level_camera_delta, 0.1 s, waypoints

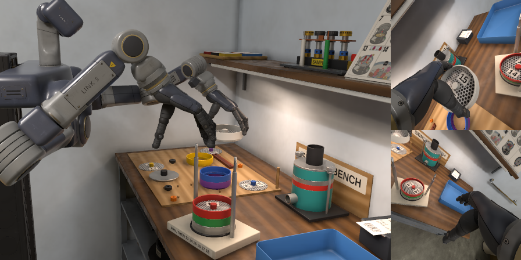R -24 234 846, 0 100 0, 97 0 25, 96, tips 15 -12 123, 21 106 124, 4 106 125, -13 107 122, -28 104 102. L 102 314 1279, 0 100 0, -96 0 27, 96, tips 15 19 120, 22 -114 120, 4 -113 122, -13 -110 120, -28 -106 101. Base. Camera 589, 0 24 97, 100 -2 0

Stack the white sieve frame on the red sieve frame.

R500500500500500500500t500500500 L490471428500487500500t497475505i498521506m501512502r502511503 B500500500
